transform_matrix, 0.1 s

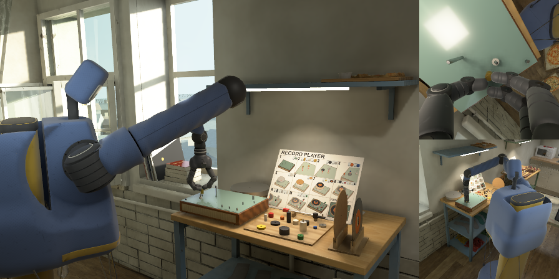R 638 184 96, 0 0 -100, -97 25 0, 1, tips 0 -14 159, 15 13 161, -15 7 158. Base. Camera -71 -1486 623, 41 90 -15, 91 -42 -3
matrix: -0.249 -0.969 0.003 0.638 -0.969 0.249 0.001 0.184 -0.002 -0.003 -1.000 0.096; gripper: 0.001; thumb: 0.000 -0.014 0.159; index: 0.015 0.013 0.161; middle: -0.015 0.007 0.158
base: 0.000 0.000 0.000

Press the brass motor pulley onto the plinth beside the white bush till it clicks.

matrix: -0.249 -0.968 0.003 0.638 -0.968 0.249 0.001 0.184 -0.002 -0.003 -1.000 0.092; gripper: 0.000; thumb: 0.000 -0.011 0.156; index: 0.015 0.007 0.158
